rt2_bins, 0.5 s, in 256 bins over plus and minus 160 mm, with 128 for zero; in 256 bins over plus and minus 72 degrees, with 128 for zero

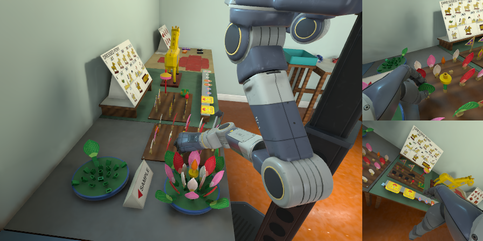R 362 -400 329, 0 0 -100, 91 42 0, 96, tips 15 -12 123, 21 106 124, 4 106 125, -13 107 122, -28 104 102. L 300 161 64, 43 -25 -87, -75 -64 -18, 4, tips 15 -35 125, 24 -54 126, 6 -55 125, -10 -40 63, -21 -40 57. Base. Camera -132 666 604, 57 -63 -53, -72 -69 5

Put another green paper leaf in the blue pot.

0 128 128 128 128 128 128 0 128 128 128 128 128 128 128 128 128 128 128 128 128 128 128 130 130 158 128 129 129 255 128 128 128 128 128 128 128 128 128 128 128 128 128 128 128 128 128 128
